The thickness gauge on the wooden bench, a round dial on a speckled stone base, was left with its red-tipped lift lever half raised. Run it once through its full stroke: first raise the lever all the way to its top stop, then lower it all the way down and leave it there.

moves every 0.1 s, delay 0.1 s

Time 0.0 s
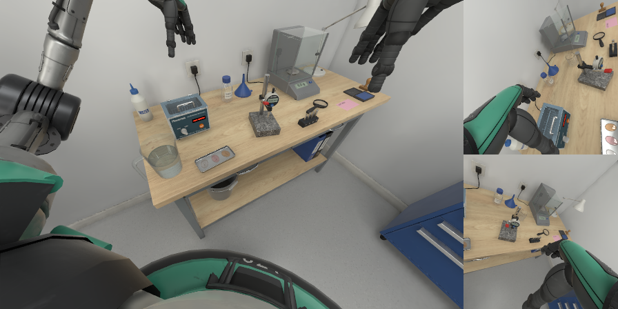C549 R556525320500600499528500596096t515488623i521606624m504606625r487607622l472604602e614513255 L466531379500600500471500404096t515512623i521394624m504394625r487393622l472396602e412539313

hold
R499504504503499501500t500506501i500494501m500494500r500494500l500496502
R498510510507496502500t500511501i500489501m500488500r500488500l500491504
R497517516510494503500t500511501i500488501m500488500r500488500
R497523521514492504500t500512500i500488500m500488500r500488500
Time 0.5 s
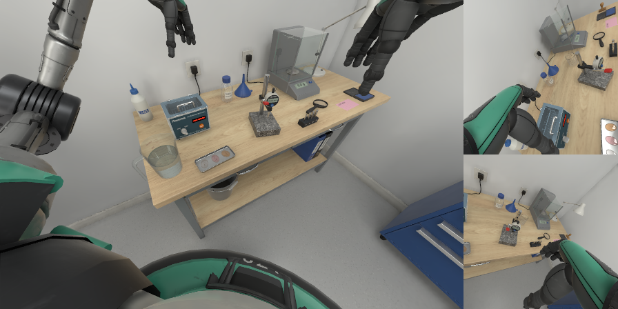C549 R555529325498600508523492597082t515498624i521595626m504595625r488596622l472596606e616517253 L466532379500600500471500404096t515512623i521394624m504394625r487393622l472396602e412539313

R496526524516491504500t500512500i500489500m500488500r500488500l501495503
R496527524516491504500t500512500i500490500m500488500r500488500l501490503
R495527524517491504500t500512500i500489500m500488500r500489500l501488502
R495527525517491505500t500505500i500498500m500499500r500495500l500490501
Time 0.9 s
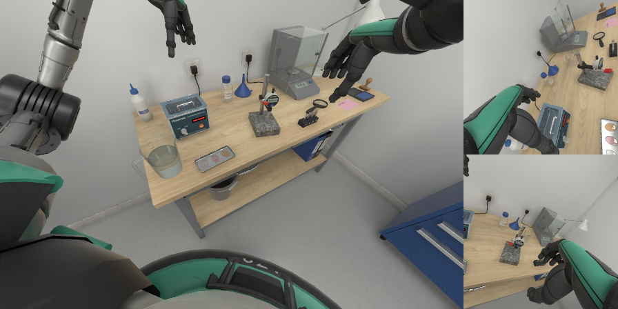C549 R553541336489595531511471595053t515513624i521581626m504580625r488581622l473586609e620528248 L466532379500600500471500404096t515512623i521394624m504394625r487393622l472396602e412539313

R495527525517491505500t501517498i500492499m500497499r500496500l500493500
R495527525517491505500t500501500i500497500m500497500l500497500
R495528525517491505500t500505499i500494499l500498500
R495528525517491504500t499495500i500501500
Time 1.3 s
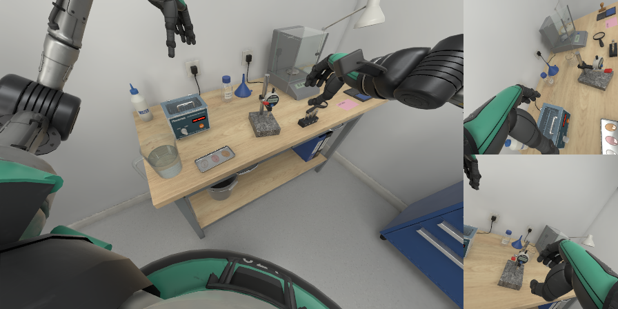C549 R550552348478584550502449586040t515520624i521575625m504577625r488577622l473579609e621538244 L466532379500600500471500404096t515512623i521394624m504394625r487393622l472396602e412539313

R495526522515492504500t500497500
R494521518513493504500e493532500
R494518516511494503500e486548500
R495520518512494503500e475565498
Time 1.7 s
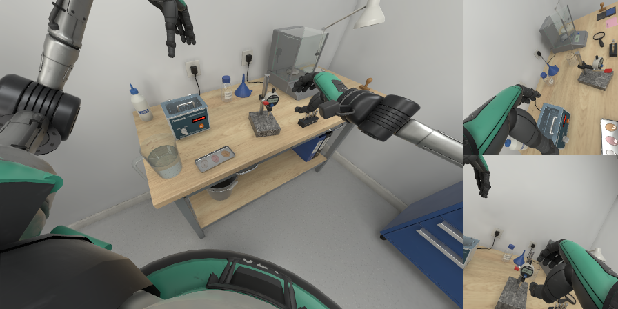C549 R547561357467571562495433574043t515518624i521576625m504576625r488577622l473579609e618553244 L466532379500600500471500404096t515512623i521394624m504394625r487393622l472396602e412539313

R497525522514493504500e467567497
R497527524515493505500e467553500
R495526523515493504500e471536505
R494522519513494503500
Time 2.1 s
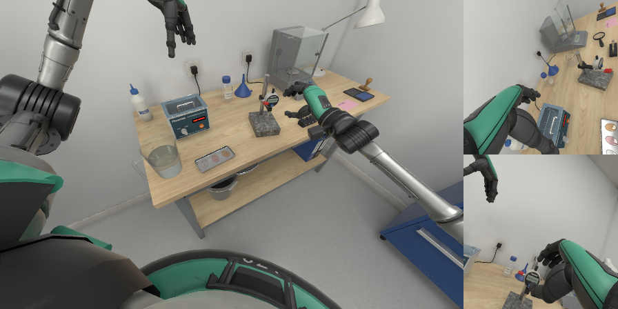C549 R545571367456555571492419558043t515518624i521576625m504576625r488577622l473579609e605575245 L466532379500600500471500404096t515512623i521394624m504394625r487393622l472396602e412539313

R494516514510495503500
R495511509507496502500 L500499499
R498505504
hold
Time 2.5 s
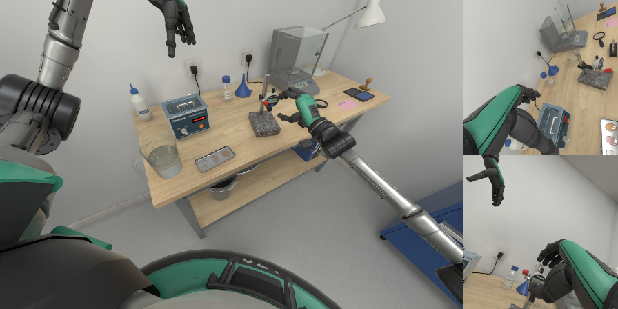C549 R543576371450546574491413548043t515518624i521576625m504576625r488577622l473579609e601578248 L466532379500600500471500404096t515512623i521394624m504394625r487393622l472396602e412539313

hold
R500499500
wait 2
R500499501
hold
R500499500
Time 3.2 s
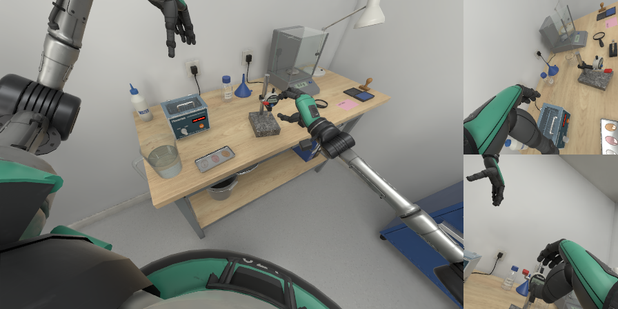C549 R543576372451546574491413548043t515518624i521576625m504576625r488577622l473579609e601578248 L466532379500600500471500404096t515512623i521394624m504394625r487393622l472396602e412539313

hold
hold
R494502508t500502500i500498500m500498500r500497500l500498500
R489505516t500505500i500495500m500495500r500495500l500495500
R485507521m500495500r500495500l500495500e485499520
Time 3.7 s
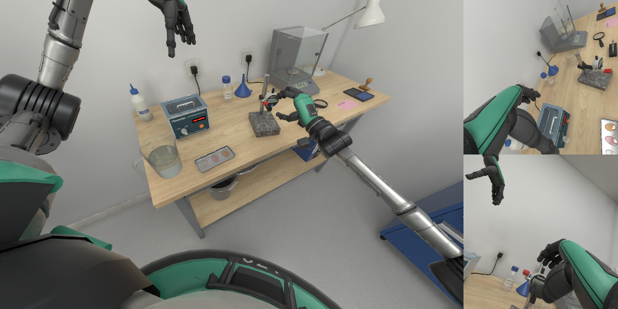C549 R541577375450546574491413548039t515520624i521574625m504574625r488574622l473577609e598578252 L466531379500600500471500404096t515512623i521394624m504394625r487393622l472396602e412539313

R485508522i500496500m500495500r500495500l500495500e485497521
R486507520t500503500i500496500m500495500r500495500l500495500e486496520
R489506516i500496500m500495500r500495500l500495500e488496516
R492504511t500503500i500496500m500495500r500495500l500495500e491497512
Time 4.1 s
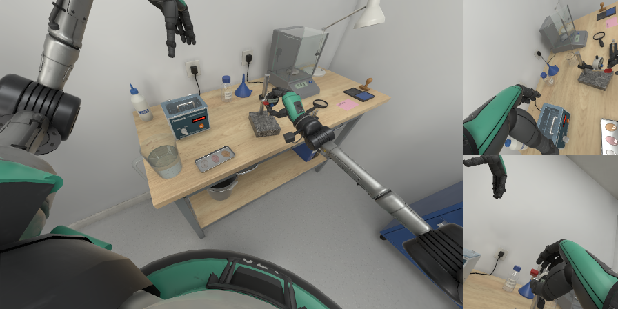C549 R535580384450546574491413548029t515524624i521568625m504567625r488567622l472570609e592577260 L466532379500600500471500404096t515512623i521394624m504394625r487393622l472396602e412539313

R495503507t500503500i500496500m500495500r500495500l500495500e494497508
R498502503t500503500i500496500m500495500r500495500l500495500e497499504
R499499501t500503500i500496500m500495500r500495500l500495500e499500501
Rt500504500i500496500m500495500r500495500l500495500e500501500
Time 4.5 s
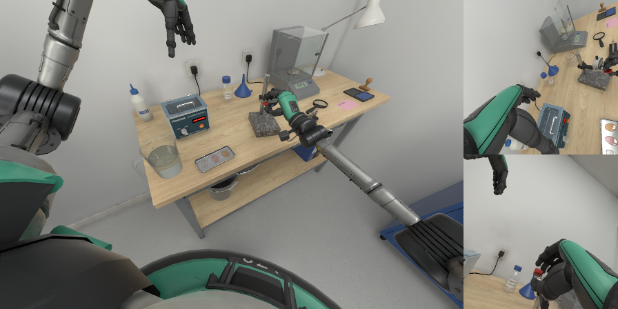C549 R533581386451546574491413549020t515527624i521563625m504561626r488561622l472564609e590576262 L466532379500600500471500404096t515512623i521394624m504394625r487393622l472396602e412539313

Ri500495500m500495500r500494500l500495500
Rt499504500i500495500m500494500r500494500l500495500
Rt499504500i500495500m500497500r500494500l500495500
Rt500504500i500495500m500500499r500495500l500495500
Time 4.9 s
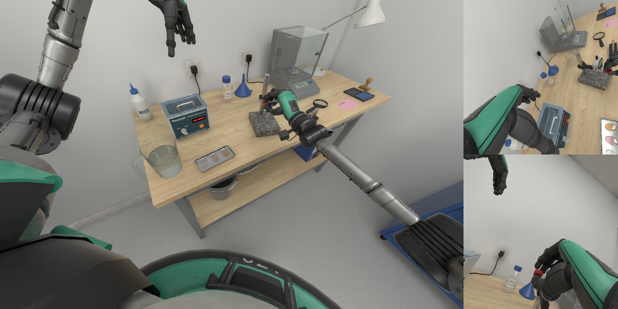C549 R533581386451546574491413548010t515531624i521557625m504556626r488554622l472557609e590576262 L466531379500600500471500404096t515512623i521394624m504394625r487393622l472396602e412539313

Rt500499500i500495500l500496500 L500500500
Rt500499500i500495500
Rt500504499i500499499m500498500r500499500l501498500
Rt501509498i500497498m500497499
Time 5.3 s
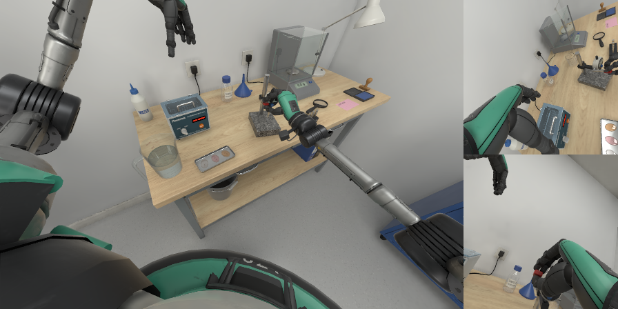C549 R533581386451546574491413548009t515531624i521554626m504556625r488551622l472553609e590576262 L466531379500600500471500404096t515512623i521394624m504394625r487393622l472396602e412539313

R501501500
Rl500499500
hold
Ri499496498m500497499
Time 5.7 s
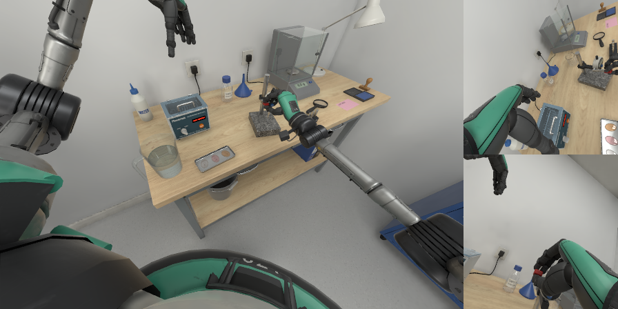C549 R533581386451546574491413548007t515533624i521554625m504556625r488550622l473551609e591576262 L466531379500600500471500404096t515512623i521394624m504394625r487393622l472396602e412539313

hold
R500497501498500500500
R499492503495500500500
R499488505493500499500
R499487507491500498500
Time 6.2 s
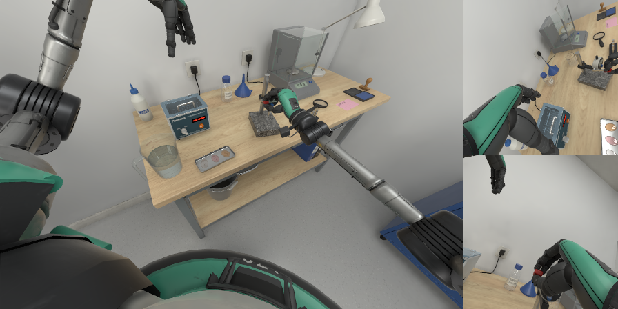C549 R533579387451551571490416554007t515533624i521554625m504555625r488550622l473551609e592573264 L466531379500600500471500404096t515512623i521394624m504394625r487393622l472396602e412539313

R498487509490500498500
R498489509490500498500
R498492508492500499500
R499494506494500499500t499508498i500497499
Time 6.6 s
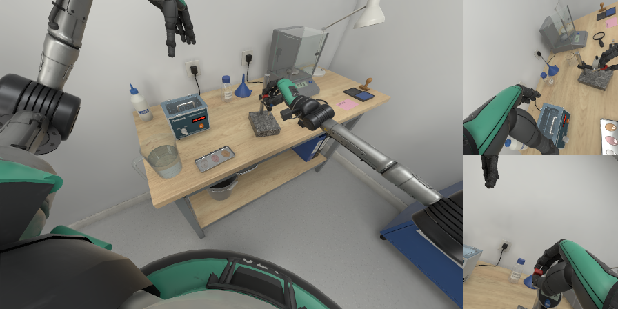C549 R533575390452561563489425565006t516533624i521554625m504554625r488550622l473551609e595563269 L466531379500600500471500404096t515512623i521394624m504394625r487393622l472396602e412539313

R499496504496500499500
hold
hold
R500499501
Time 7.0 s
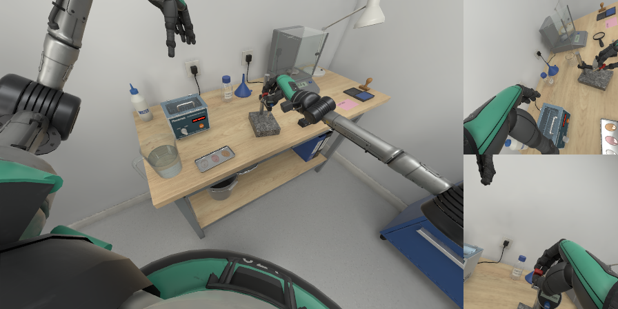C549 R532574391453564560488428568006t515533624i521554625m504554625r488550622l473551609e595559271 L466531379500600500471500404096t515512623i521394624m504394625r487393622l472396602e412539313

hold
R500500499502500500500
R500503496505500501500
R501507493507500501500
R502510491509500501500
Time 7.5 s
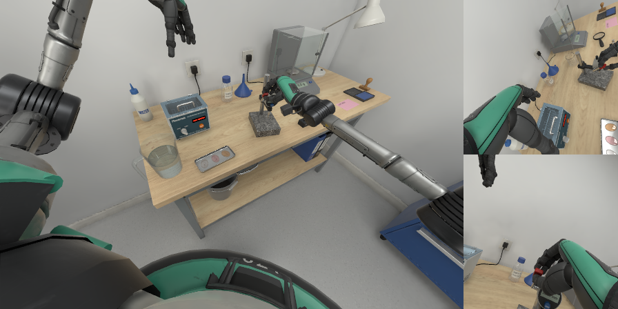C549 R533575390452560564489424563006t515534624i521555625m504555625r488550622l473551609e595564268 L466531379500600500471500404096t515512623i521394624m504394625r487393622l472396602e412539313

R502511491510500502500
R502513492510500502500
R501514493510500502500
R501514493510500502500
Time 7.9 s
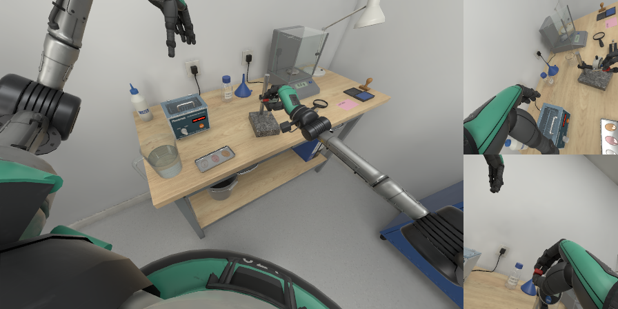C549 R533579387451549572491415551006t515534624i521555625m504555625r488550622l473551609e591574263 L466531379500600500471500404096t515512623i521394624m504394625r487393622l472396602e412539313

R501514495510500502500
R501515496510500502500
R501515497509500502500
R500514498508500501500
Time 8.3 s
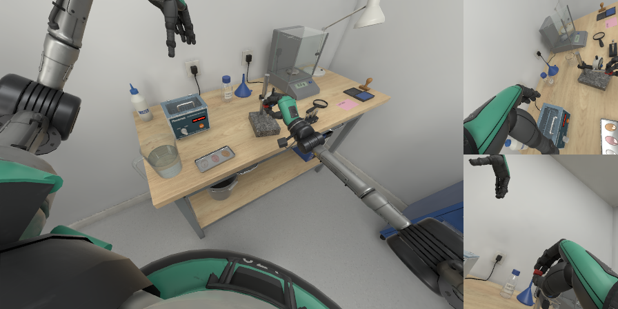C549 R534584385449536578494408538007t514533624i521554625m504556625r488550622l473551609e587580261 L466531379500600500471500404096t515512623i521394624m504394625r487393622l472396602e412539313

R500512499507500501500i500498500e492502503
R500510500505500501500e495499504
R500507500503500500500e497499503
Re498500501
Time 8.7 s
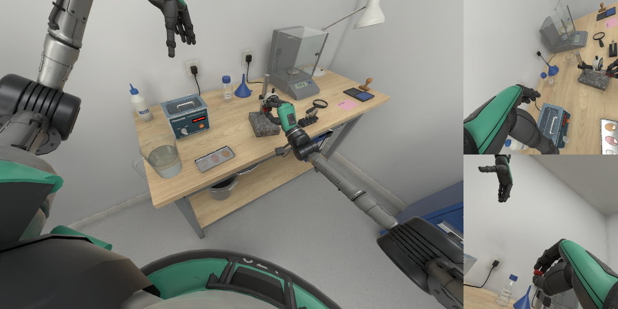C549 R534587385449528581495405529007t514534624i521556626m504557626r488550622l473551609e585580262 L466531379500600500471500404096t515512623i521394624m504394625r487393622l472396602e412539313

hold
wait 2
R500504501498500500500t500503499i500498499m500497499
R500503500497500500500t500499500i500499500m500499500
R501503499497500499500i500501500m500501500r500501500l500501500
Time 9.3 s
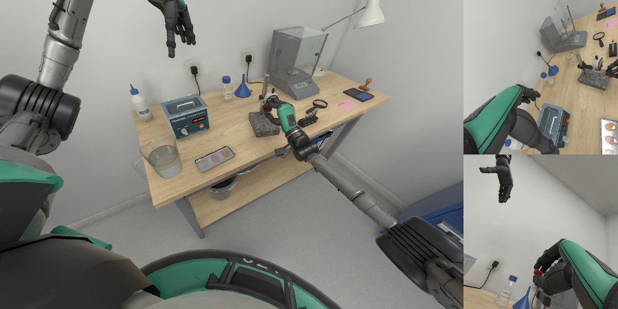C549 R534587385449528581495405530008t514534624i521556626m503558626r488550622l473551609e585580262 L466532379500600500471500404096t515512623i521394624m504394625r487393622l472396602e412539313

R502503497t500498500i500502500m500501500r500502500l500502500
R506503490498500499500t500498500i500502500m500502500r500503500l500503500
R511500482497500500500t500497500i500502499m500501499r500504500l500504500
R518496472496500500500t501492500i500510499m500508499r500511500l500511500
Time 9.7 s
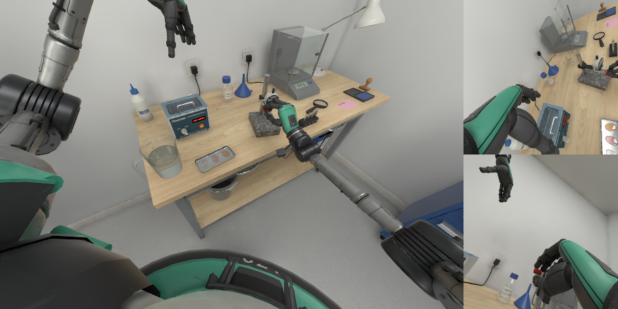C549 R536588381449531580494406533014t514532624i521561627m503561626r488553622l473554609e590581257 L466532379500600500471500404096t515512623i521394624m504394625r487393622l472396602e412539312

R523490466496500499500t501488500i499515498m500513499r500520500l500516500
R524484464496500499500t501484500i500517500m501514500r500523500l500520501
R521480466496500500500t501483500i500516500m501516500r500517500l501520500
R516481474496500500500i500511500m500513500r500512500l501515500
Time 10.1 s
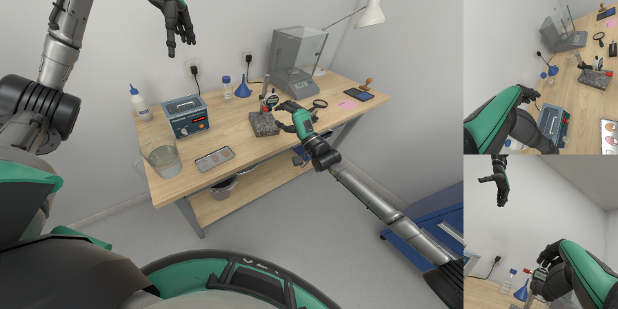C549 R545583367450537578493408539044t515517624i521577625m504575625r487575622l472574610e602580241 L466532379500600500471500404096t515512623i521394624m504394625r487393622l472396602e412539313

R511485482497499499500t500494500i500506500m500508500r500509500
R505492491l500505499
R501497498
hold
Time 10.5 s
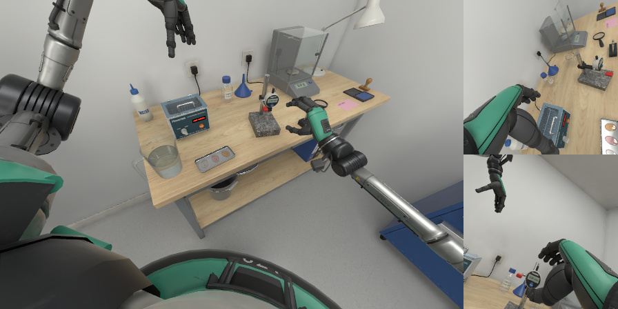C549 R549578360450540577492410542062t515508624i521585625m504586625r487586622l473587609e607578237 L466532379500600500471500404096t515512623i521394624m504394625r487393622l472396602e412539313

hold
hold
hold
hold
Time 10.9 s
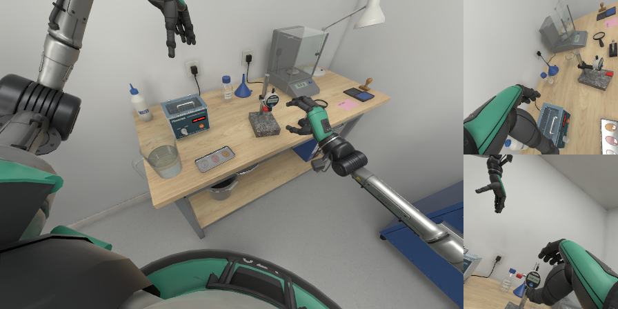C549 R549578360450540577492410542062t515508624i521585625m504586625r487586622l473588609e607577237 L466532379500600500471500404096t515512623i521394624m504394625r487393622l472396602e412539313

hold
hold
hold
hold
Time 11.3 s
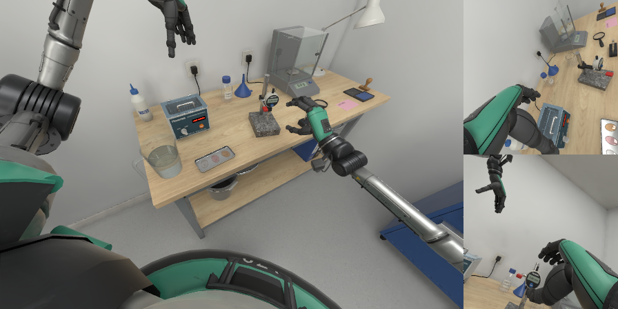C549 R549578360450540577492410542062t515508624i521585625m504586625r487586622l473588609e607577237 L466532379500600500471500404096t515512623i521394624m504394625r487393622l472396602e412539313

hold
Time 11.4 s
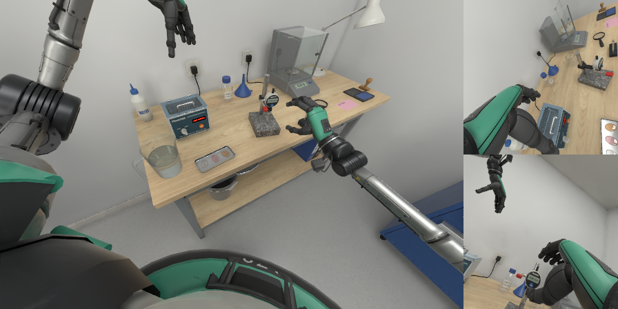C549 R549578360450540577492410542062t515508624i521585625m504586625r487586622l473588609e607577237 L466532379500600500471500404096t515512623i521394624m504394625r487393622l472396602e412539313

hold
hold
hold
hold
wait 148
done
